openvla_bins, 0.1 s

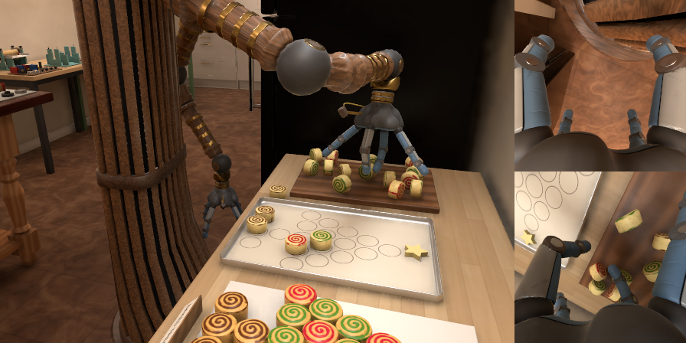R 323 -13 1219, -11 98 15, 57 -6 82, 55, tips 0 -37 179, 146 0 157, 0 37 179, -141 0 162. L -145 229 1870, 0 93 38, -63 29 -72, 195, tips 0 110 179, 110 0 179, 0 -110 179, -110 0 179. Base. Camera 1442, 0 -93 -38

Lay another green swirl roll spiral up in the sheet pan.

139 122 143 122 105 120 71 128 128 128 128 128 128 128 128 128 128 128 128 128 128 128 128 128 128 255 128 128 128 128 128 128 128 128 128 128 128 128 128 128 128
